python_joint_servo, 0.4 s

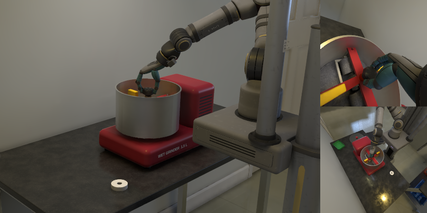R joints 65 49 82 128 94 -28 -137, 457 96 233, 0 0 -100, 87 49 0, 32, tips 14 15 104, 20 61 105, 5 59 105. Torso joints 586. Base. Camera -670 1234 731, 65 -69 -33, -72 -69 4
arm.servo_j([1.142, 0.848, 1.433, 2.236, 1.634, -0.497, -2.397])
arm.gripper.move(0.032)
arm.move_thumb(0.014, 0.015, 0.104)
arm.move_index(0.020, 0.061, 0.105)
arm.move_middle(0.005, 0.059, 0.105)
torso.move(0.586)
base.move(0.000, 0.000, 0.000)

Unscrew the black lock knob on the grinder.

arm.servo_j([1.044, 0.697, 1.401, 2.279, 1.463, -0.599, -1.810])
arm.gripper.move(0.035)
arm.move_thumb(0.014, 0.014, 0.104)
arm.move_index(0.020, 0.063, 0.106)
arm.move_middle(0.005, 0.060, 0.105)
torso.move(0.587)
